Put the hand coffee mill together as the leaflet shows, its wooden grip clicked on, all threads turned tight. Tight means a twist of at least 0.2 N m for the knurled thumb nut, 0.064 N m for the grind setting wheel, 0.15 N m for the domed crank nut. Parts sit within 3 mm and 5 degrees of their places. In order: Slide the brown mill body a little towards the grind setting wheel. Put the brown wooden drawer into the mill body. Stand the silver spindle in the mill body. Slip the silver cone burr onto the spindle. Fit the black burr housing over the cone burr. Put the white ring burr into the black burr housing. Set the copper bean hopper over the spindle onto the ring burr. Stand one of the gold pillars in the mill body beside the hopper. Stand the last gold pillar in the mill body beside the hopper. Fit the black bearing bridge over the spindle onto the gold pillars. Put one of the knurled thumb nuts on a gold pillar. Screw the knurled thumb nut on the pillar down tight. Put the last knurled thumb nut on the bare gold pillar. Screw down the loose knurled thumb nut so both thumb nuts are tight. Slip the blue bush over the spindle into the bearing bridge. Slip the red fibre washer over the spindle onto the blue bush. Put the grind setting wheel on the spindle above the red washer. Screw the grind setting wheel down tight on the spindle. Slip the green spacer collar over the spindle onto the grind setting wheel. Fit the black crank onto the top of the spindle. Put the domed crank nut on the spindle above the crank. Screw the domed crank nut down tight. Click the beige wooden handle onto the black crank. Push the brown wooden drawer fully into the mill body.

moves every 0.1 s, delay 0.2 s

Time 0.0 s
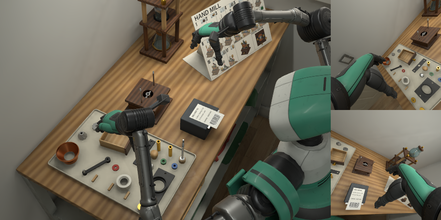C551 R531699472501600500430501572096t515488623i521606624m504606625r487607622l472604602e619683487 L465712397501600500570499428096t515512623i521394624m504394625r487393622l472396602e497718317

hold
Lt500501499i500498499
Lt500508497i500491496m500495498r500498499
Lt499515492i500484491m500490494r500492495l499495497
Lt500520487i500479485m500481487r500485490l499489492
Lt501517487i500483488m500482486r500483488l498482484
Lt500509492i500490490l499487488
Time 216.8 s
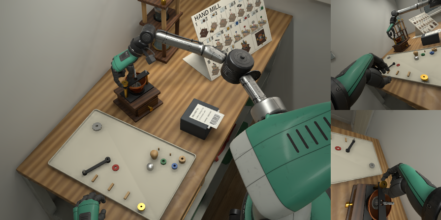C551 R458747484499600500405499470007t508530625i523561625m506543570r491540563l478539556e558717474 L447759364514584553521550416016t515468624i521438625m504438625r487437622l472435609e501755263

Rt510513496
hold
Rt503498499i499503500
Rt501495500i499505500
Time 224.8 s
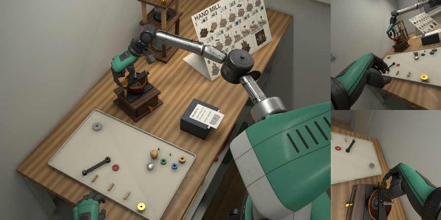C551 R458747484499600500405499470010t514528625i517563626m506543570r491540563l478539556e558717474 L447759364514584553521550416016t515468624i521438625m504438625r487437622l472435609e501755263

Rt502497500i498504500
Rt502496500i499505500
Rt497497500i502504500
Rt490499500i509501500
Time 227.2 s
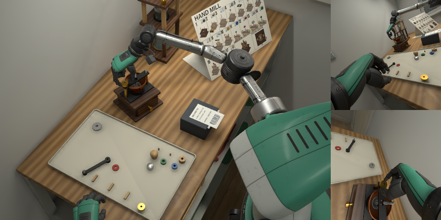C551 R458747484499600500405499470016t517524625i515567625m506543570r491540563l478539556e558717474 L447759364514584553521550416016t515468624i521438625m504438625r487437622l472435609e501755263

Rt484507500i515494500
Rt489508500i511492500
Rt498510499i503491499
Rt506512499i495488497
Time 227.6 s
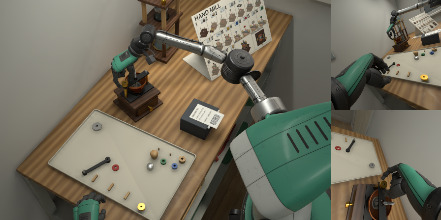C551 R458747484499600500405499470009t500529625i531563626m506543570r491540563l478539556e558717474 L447759364514584553521550416016t515468624i521438625m504438625r487437622l472435609e501755263

Rt510513498i493487496
Rt511507499i494492497
hold
Rt511507499i494492497
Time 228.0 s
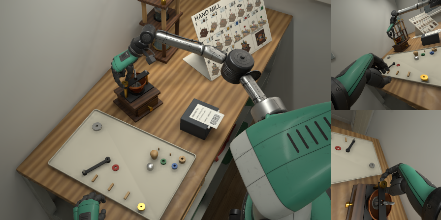C551 R458747484499600500405499470002t503534624i528558625m506543570r491540563l478539556e558717474 L447759364514584553521550416016t515468624i521438625m504438625r487437622l472435609e501755263

Rt511508498i493492496
Rt512509497i493492496
Rt512510497i493491496
Rt512511496i495490496
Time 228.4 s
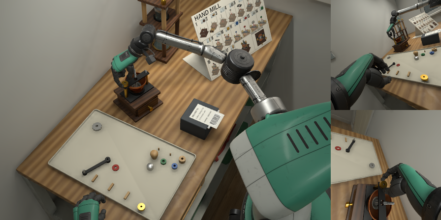C551 R458747484499600500405499470007t507530625i523561625m506543570r491540563l478539556e558717474 L447759364514584553521550416016t515468624i521438625m504438625r487437622l472435609e501755263

Ri496489496
Rt509514496
Rt504499500i498502500
Rt502496500i498505500
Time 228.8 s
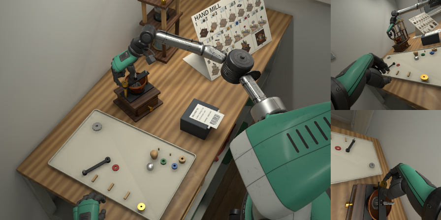C551 R458747484499600500405499470010t515528625i516563625m506543570r491540563l478539556e558717474 L447759364514584553521550416016t515468624i521438625m504438625r487437622l472435609e501755263

Rt501496500i499505500
Rt496497500i504503500
Rt488501500i510499500
Rt484505500i515495500
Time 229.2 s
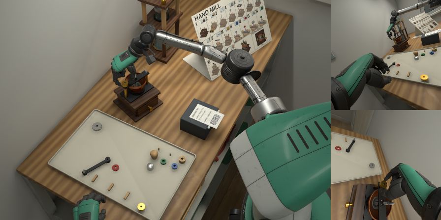C551 R458747484499600500405499470017t515524625i517568625m506543570r491540563l478539556e558717474 L447759364514584553521550416016t515468624i521438625m504438625r487437622l472435609e501755263

Rt486508500i513493500
Rt494509499i505492499
Rt503511499i497489498
Rt509512499i493487497
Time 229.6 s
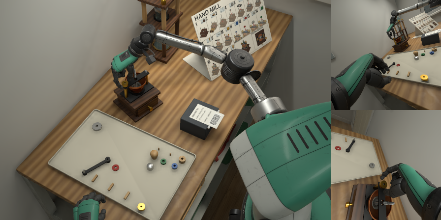C551 R458747484499600500405499470006t499531625i532561625m506543570r491540563l478539556e558717474 L447759364514584553521550416016t515468624i521438625m504438625r487437622l472435609e501755263

Rt511508500
Rt511507499i495492497
Rt511507499i494492497
Rt511507498i493492496
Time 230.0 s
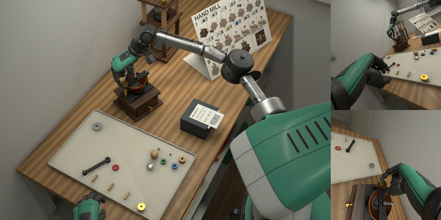C551 R458747484499600500405499470002t503533625i528558625m506543570r491540563l478539556e558717474 L447759364514584553521550416016t515468624i521438625m504438625r487437622l472435609e501755263

Rt512508498i493492496
Rt513509497i494491496
Rt512511496i494490496
Rt511512496i495489496
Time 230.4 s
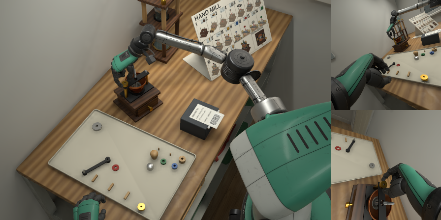C551 R458747484499600500405499470008t508529625i522561626m506543570r491540563l478539556e558717474 L447759364514584553521550416016t515468624i521438625m504438625r487437622l472435609e501755263

Rt509513496
Rt504500500i498501500
Rt503498500i499504500
Rt502496500i499505500
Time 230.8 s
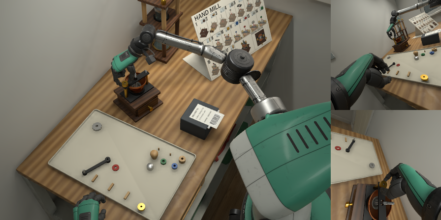C551 R458747485499600500405499470011t515527625i515563625m506543570r491540563l478539556e558717474 L447759364514584553521550416016t515468624i521438625m504438625r487437622l472435609e501755263

Rt498497500i501504500
Rt491499500i507501500
Rt485503500i513497500
Rt485507500i515493500
